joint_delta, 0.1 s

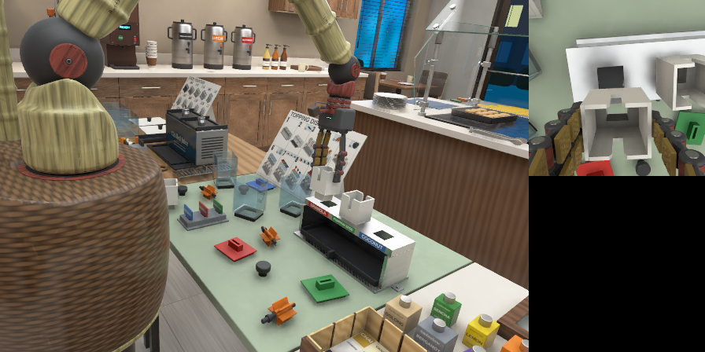R joints 12 35 25 77 -6 49 4, 647 -151 976, -11 -6 -99, -20 -98 8, 63. Torso joints 332. Base. Camera -195 -728 1337, 67 65 -36, 72 -69 8

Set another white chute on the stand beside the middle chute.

R500530488465502512482491 B500500500
